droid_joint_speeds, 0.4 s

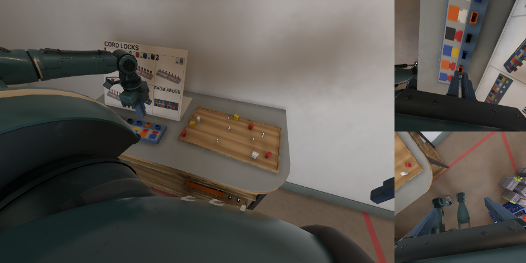R joints 98 50 -76 125 -74 103 -103, 343 -177 1032, 0 0 -100, 0 -100 0, 110. L joints 62 99 -77 105 91 -75 -61, 313 524 862, -1 -1 -100, 92 40 -1, 8. Torso joints 355. Base. Head 40 48. Camera 90 50 1281, 52 43 -74, 64 -77 0

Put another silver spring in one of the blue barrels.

[0.00, 0.00, 0.00, 0.00, 0.00, 0.00, 0.00, 0.00, -0.04, 0.21, -0.13, -0.61, 0.27, 0.13, -0.85, 1.00, 0.000, 0.000, 0.000, 0.000, 0.00, 0.00]
